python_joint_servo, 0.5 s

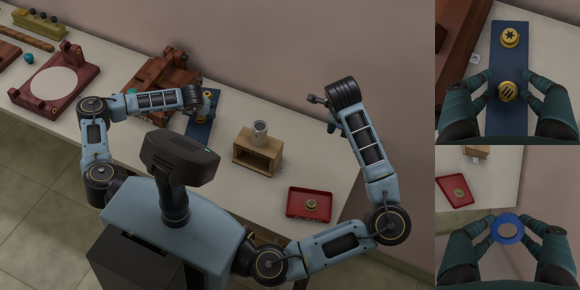R joints 113 51 -75 97 -92 102 -140, 524 -239 350, 46 -1 -89, 88 9 46, 36, tips 18 -26 131, 19 26 131, -19 28 131, -19 -28 131. L joints 80 49 -88 96 -126 74 -18, 600 255 44, 47 16 -87, 32 -95 0, 45, tips 19 31 131, 19 -30 131, -19 -30 131, -19 30 131. Torso joints 614. Base. Camera -400 -366 1399, 53 29 -80, 47 -88 -1
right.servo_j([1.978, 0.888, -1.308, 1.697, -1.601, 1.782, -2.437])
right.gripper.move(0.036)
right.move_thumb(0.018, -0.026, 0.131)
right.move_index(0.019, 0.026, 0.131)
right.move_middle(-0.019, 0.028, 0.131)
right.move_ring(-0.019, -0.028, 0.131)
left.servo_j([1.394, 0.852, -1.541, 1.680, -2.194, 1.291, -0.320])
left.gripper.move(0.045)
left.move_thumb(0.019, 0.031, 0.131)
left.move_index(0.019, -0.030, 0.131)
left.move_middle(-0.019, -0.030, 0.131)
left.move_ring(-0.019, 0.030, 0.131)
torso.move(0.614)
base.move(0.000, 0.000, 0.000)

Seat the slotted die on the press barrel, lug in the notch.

right.gripper.move(0.021)
right.move_thumb(0.018, -0.015, 0.128)
right.move_index(0.022, 0.007, 0.125)
right.move_middle(-0.016, 0.007, 0.125)
right.move_ring(-0.016, -0.007, 0.124)
left.servo_j([1.389, 0.851, -1.544, 1.677, -2.198, 1.286, -0.318])
left.gripper.move(0.025)
left.move_thumb(0.019, 0.020, 0.132)
left.move_index(0.019, -0.020, 0.132)
left.move_middle(-0.019, -0.019, 0.132)
left.move_ring(-0.019, 0.020, 0.131)
